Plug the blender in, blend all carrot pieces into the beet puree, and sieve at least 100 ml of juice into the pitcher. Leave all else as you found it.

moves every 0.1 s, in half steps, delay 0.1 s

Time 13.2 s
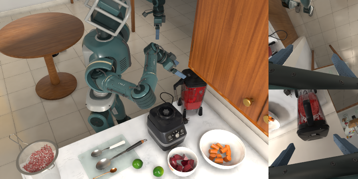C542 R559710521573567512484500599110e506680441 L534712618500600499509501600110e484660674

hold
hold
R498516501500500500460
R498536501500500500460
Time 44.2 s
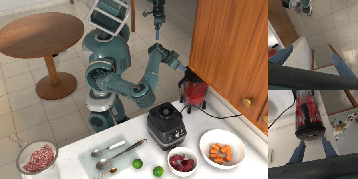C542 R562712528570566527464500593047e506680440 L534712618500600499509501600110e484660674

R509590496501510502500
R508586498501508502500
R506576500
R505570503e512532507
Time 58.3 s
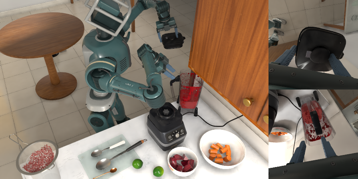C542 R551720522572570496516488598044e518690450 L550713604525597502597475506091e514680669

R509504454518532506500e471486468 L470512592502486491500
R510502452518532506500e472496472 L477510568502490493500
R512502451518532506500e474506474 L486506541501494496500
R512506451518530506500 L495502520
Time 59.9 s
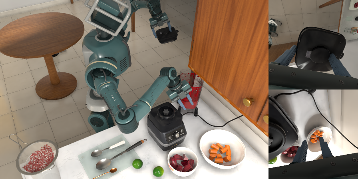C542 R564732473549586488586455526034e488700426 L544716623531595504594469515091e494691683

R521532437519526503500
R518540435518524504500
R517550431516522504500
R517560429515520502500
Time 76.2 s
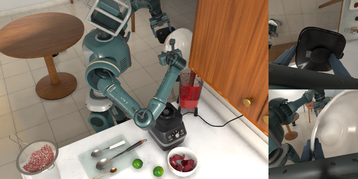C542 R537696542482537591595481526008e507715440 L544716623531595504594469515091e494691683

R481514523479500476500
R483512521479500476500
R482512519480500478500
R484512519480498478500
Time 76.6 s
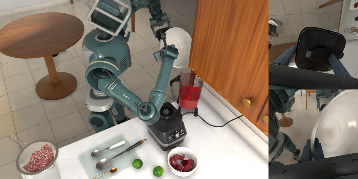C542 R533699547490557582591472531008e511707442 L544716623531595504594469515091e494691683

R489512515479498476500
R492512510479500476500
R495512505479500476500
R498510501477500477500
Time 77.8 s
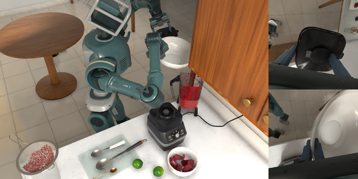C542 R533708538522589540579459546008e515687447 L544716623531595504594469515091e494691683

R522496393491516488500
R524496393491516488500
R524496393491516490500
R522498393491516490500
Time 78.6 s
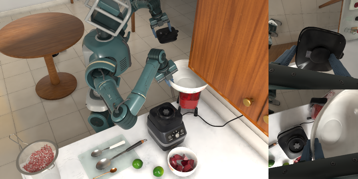C542 R543710490537591518585459532008e486694425 L544716623531595504594469515091e494691683

R522524401498516492500e435516482
R522530403500518494500e439518487
R525534405501518496500e446512491
R526540410501518496500e459512494
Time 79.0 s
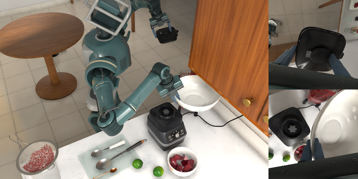C542 R548717468540591511588458521008e472697421 L544716623531595504594469515091e493690683

R530542418500518494500e468508496
R533554427500518494500e481508499
R535564437501518496500e494508500
R540572448501518496500e504508501
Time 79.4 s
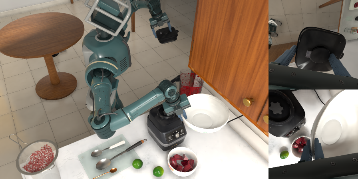C542 R555730450541591506591458509008e465700420 L544716623531595504594469515091e494691683

R545576457500518494500e515510502
R545578467500516494500e526512504
R546576478501514496500e535516507
R547572490501512496500e539518508
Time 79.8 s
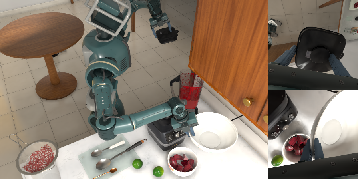C542 R564748440541591500591459497008e468703420 L544716623531595504594469515091e494691683

R548570502500510494500e544522511
R547568515500510494500e549522514
R547566521500508494500e552524517
R543560522500506494500e548526518
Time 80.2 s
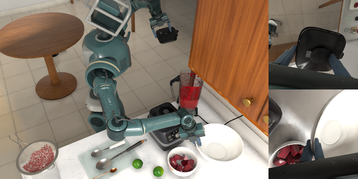C542 R574765439541591496591459489008e478708422 L544716623531595504594469515091e494691683

R535554524e539522517
R525544523500502494500
R515534519
R507524511
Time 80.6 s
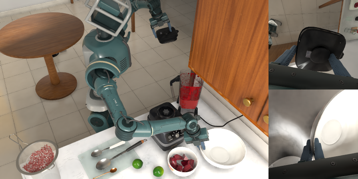C542 R581776443541591495590459486008e487713426 L544716623531595504594469515091e494691683

R502514506
R501504502
hold
R501494502
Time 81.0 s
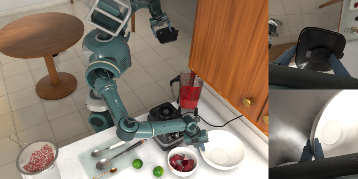C542 R582781444541591495590458486008e488714427 L544716623531595504594469515091e494691683

hold
R501500502496500499527
R498500501
R496500499
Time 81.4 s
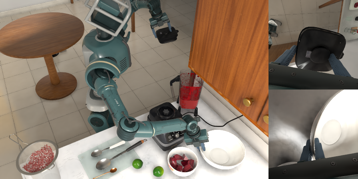C542 R582781444541591494590459487014e489714427 L544716623531595504594469515091e494691683

hold
hold
R498502501
R498498501
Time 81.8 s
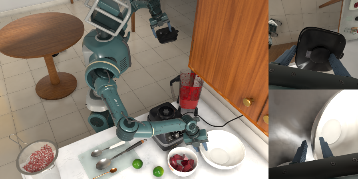C542 R581781444542591494590458487035e488714427 L544716623531595504594469515091e494691683

R492486502
R486468502
R478448502
R472432503
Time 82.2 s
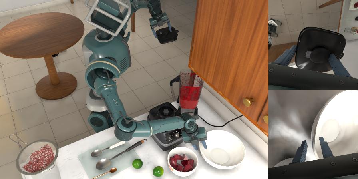C542 R579776444542591494590458487035e486713426 L544716623531595504594469515091e494691683

R466422505
R463416510500498500511
R467414523496494501500
R475412540494490500500 L499498498
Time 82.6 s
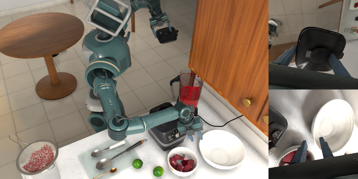C542 R572758446542590494590457488035e479708423 L544716623531595504594469515091e494691683

R483418554489486499500 L505498486
R488424563487482497500 L512494468501504502500
R489436567484478496500 L521490439500508506500
R484450566482476496500e532482510 L528486416500510508500
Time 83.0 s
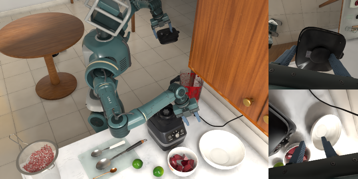C542 R568742457544589492590456500046e480704423 L545715620530595504594470514091e498689681

R482462565481474497500e532484510 L530486403500512508500
R479468563479472497500e531488515 L532486401500514506500
R477472564478472495500e531484515 L532484401498514507500
R478472566478470495500e535484516 L532484401498512509500e566466419
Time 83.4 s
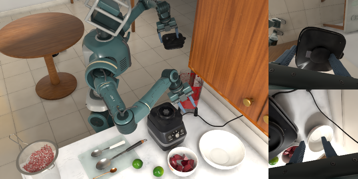C542 R564732473549586487585455528046e487701425 L552712597523597502597476504091e516680668

R478472566478470495500 L530484403500512508500e557468417
R479474563479472497500 L528486410500512506500
R479474563479472497500 L522490432499510504500
R479474563480470495500 L516492459
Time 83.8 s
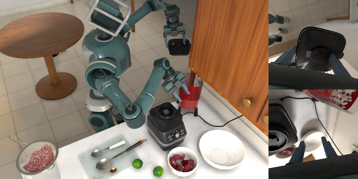C542 R559726488555582484575460553046e496697430 L558710576517599500598483496091e529674649

R481476561480470495500 L508494481498502501500
R482480558480470495500
R486486555480470495500
R487492553481468497500
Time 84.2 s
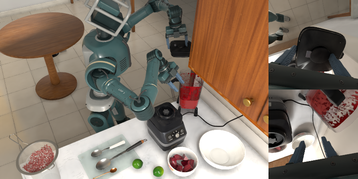C542 R555721501562577485558467574046e505693436 L560709572516599499599484494091e532673644

R488496551482468496500
R488498549482468494500
R489498546482470494500
R489498546482470494500
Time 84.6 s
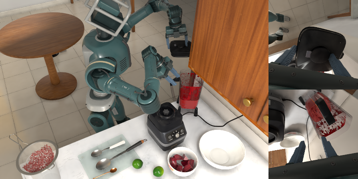C542 R552720513568573490537478590046e512690443 L560709572516599499598484494091e532673644

R490498548482468496500
R490498548482468496500
R490498548484468494500e518482528 L500500500
R489498546484470494500
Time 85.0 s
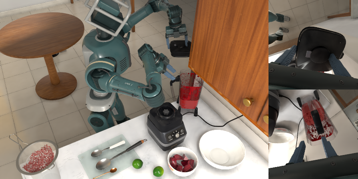C542 R550719523572569496514491599046e517687450 L560709572516599499598484494091e532673644

R491498537486476495500
R493500527489482499500
R495500514
R499500502500498500500
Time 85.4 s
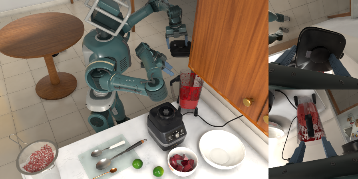C542 R548719531574567502497500600046e520684455 L560709572516599499598484494091e532673644

hold
hold
R504514499500504500500
R508532498500508500500
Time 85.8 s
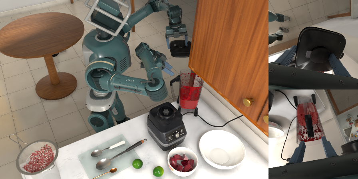C542 R549719531574567502497500600046e520684455 L560709572516599499598484494091e532673644

R514556496500516500500
R517576494500522500494
R517580495500516500500
R515576496500508500500 L499500498
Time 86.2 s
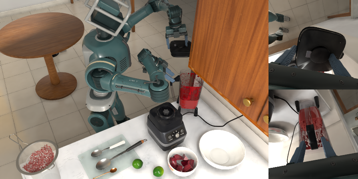C542 R552733530574567493510500599040e524690459 L560709572516599499598484494091e532673644

R512572497500504500500 L501500487499500498500
R512566497 L505500472498502499500
R514554498 L509500448495502497500
R516538498 L513502430495502495500
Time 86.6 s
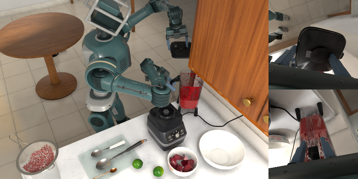C542 R555749529574567490513500599040e526699461 L561709568517599498598483494091e533673642

R518522497 L513504422493502496500
R518510497500500500460 L514502420493502496500e515492440
R510504499 L514502420492502494500e511492441
L513502422492502494500e511496439
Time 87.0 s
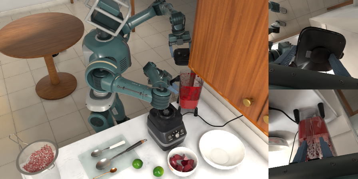C542 R559753529574567490513500599029e525702460 L564710551520598493598479493091e537672629

L513504424493502496500e510500442
R500498500 L516504426493502496500
L517508438495502497500
L516512450
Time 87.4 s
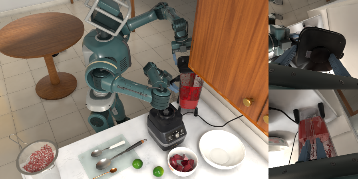C542 R559753529574567490513500599016e525702460 L567711534523597488597476493091e539671615

L515512463
L514510474
L507504488498500499500
L501500498
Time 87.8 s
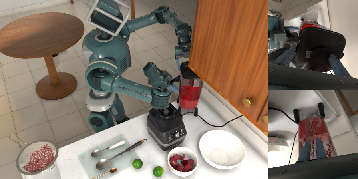C542 R559753529574567490513500599016e525702460 L570714527523596487597476493091e540673607

hold
hold
hold
hold
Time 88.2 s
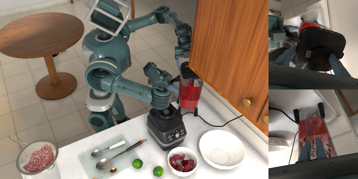C542 R559753528574567490513500599016e525702460 L570714527524596487597475493091e540674607

L500506500
L498512501
L499520502
L497524505
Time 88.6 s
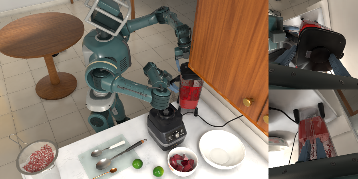C542 R559753528574567490513500599016e525702460 L570715527524596487597475493091e540674607

L494516508
L491506513502500501500
L494504508508500506500
L498510501516500512500
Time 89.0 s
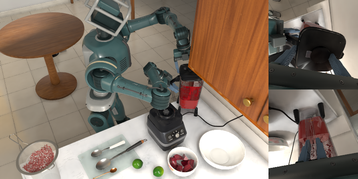C542 R559753529574567491512500599016e525702460 L569719529523596487597476492091e541676609

L499514496518500514500
L499516496514500513500
L499520496508500508500
L501520496
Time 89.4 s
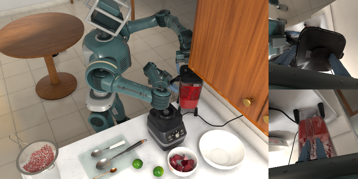C542 R559753529574567491512500599016e525702460 L569721528515599498598485490091e541677602

L499512496e500500492
Le498494499
hold
L499498498501500502500
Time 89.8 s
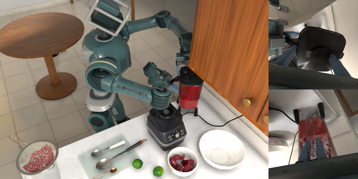C542 R559753529574567491512500599016e525702460 L570724527515599499598485490091e540677600

hold
hold
L498508501
L498516501
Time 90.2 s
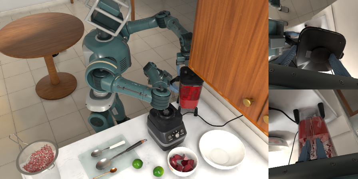C542 R559753529574567491512500599016e525702460 L570724527514599499599486490091e540677600

L498524499
L498526499
L498534501
L498540499
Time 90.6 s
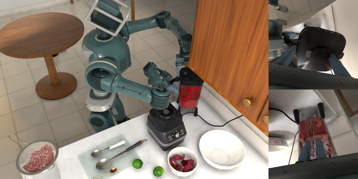C542 R559753529573567491512500599016e525702460 L570726527516599499598484490091e541678600

hold
hold
L498530499
L498518499
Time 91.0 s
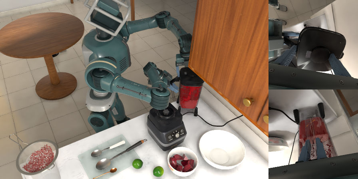C542 R559753529573567491512500599016e525702460 L570726527516599498598484490091e541678601

L498506499
L498496499
L498494499
hold
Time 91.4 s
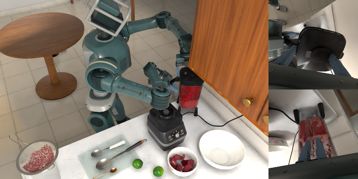C542 R559753529573567491512500599016e525702460 L570726527516599499598484490091e541679601

L496494499
hold
L496494499499500504516
L498498499
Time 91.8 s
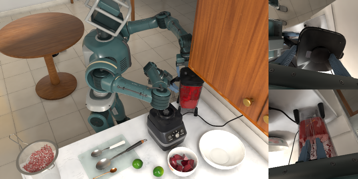C542 R559753529573567491512500599016e525702460 L570726527516599499598484490091e541678600

L500500500
hold
L501500502
L500486500
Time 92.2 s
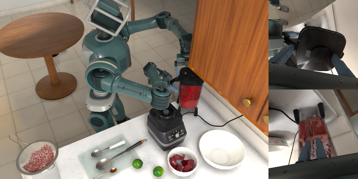C542 R559753529574567491512500599016e525702460 L570725527514599499599486490107e541679600

L500470500
L497450505e490470501
L496438516499500498500
L490452548501496496500
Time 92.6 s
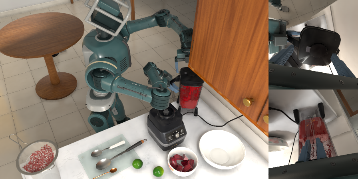C542 R559753529573567491512500599016e525702460 L569717528514599499599486491107e540675600

L483476579501492496500
L481488594500492494500
L480492598500492494500e489490600
L478494599500492494500e481492600
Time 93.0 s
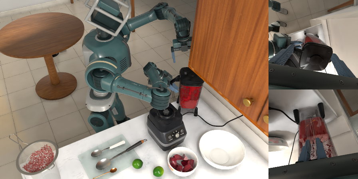C542 R559753529573567491512500599016e525702460 L566711545518598499598482496107e539672615

R502496499 L477496601500490494500e476498597
R500482500 L477500601501490496500e472504592
R501464502501500496500 L476502599501490496500
R501434502500496492500 L474504600500490494500
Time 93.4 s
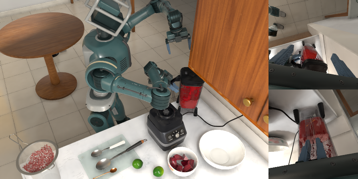C542 R559753528573568491512500599016e525702460 L562711564522597500597478502107e534671637

R498408501499490490500 L472506600500490494500
R501384496500484484500 L472508598500490494500
R498368492498482484500 L472508598501490496500e441520582
R498368492499482488500 L473506596501490496500
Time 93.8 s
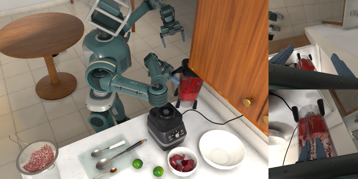C542 R558734528572570498503500600016e522692455 L556712589527596502596472510107e524676657

R498374494500480485500 L475506587501492496500
R501382496502480485500 L480506565501494496500
R500388494502482485500 L488504542501494498500
R500410494501488487500 L495500520
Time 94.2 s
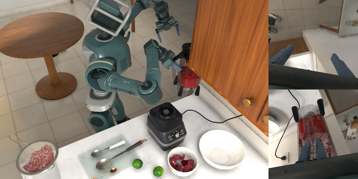C542 R558709527571570510487499599016e513681447 L552713606530595504594469515107e511681672

R499438498501492487500 L497500505
R500466500
hold
hold
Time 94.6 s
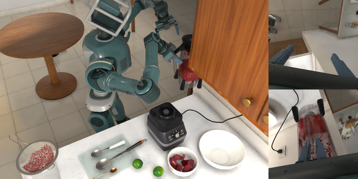C542 R558700526572569514481500598016e510677445 L552714607530595504594469516107e510682673

hold
hold
hold
L496498501
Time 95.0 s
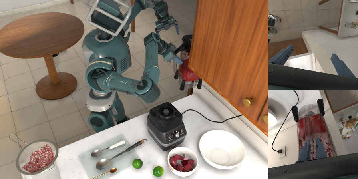C542 R558700526571569513481500598016e510677445 L552714607530595505594469516107e510682673

hold
hold
hold
R498486501503498487500
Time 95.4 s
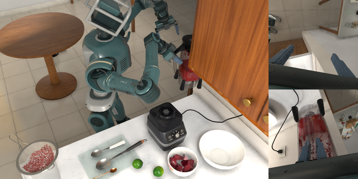C542 R558700526571569513481500598016e510677445 L552713607530595505594469516107e510682673

R496482499504496482500
R495480497505496480500
R493482498503496481500
R496484499
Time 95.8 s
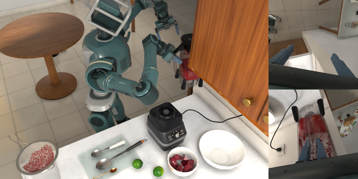C542 R557699526575564516479500598016e508678444 L552713607530595505594469516107e510682673

R498486501503500489500
hold
hold
hold
